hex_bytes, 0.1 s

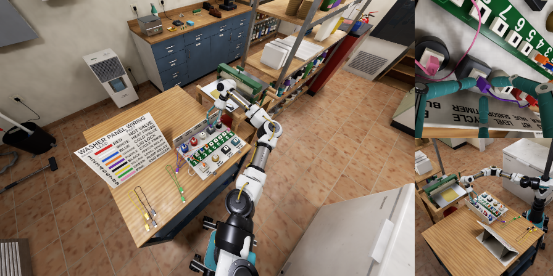R 31 807 657, -34 89 -30, -65 -45 -60, 27, tips 0 -20 200, 18 10 200, -18 10 200. Base. Head -71 56. Camera 903, 0 83 55, 100 0 0

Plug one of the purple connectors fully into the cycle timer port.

7FF8087E59477FF810D81800800800800800800800800800800800800800800
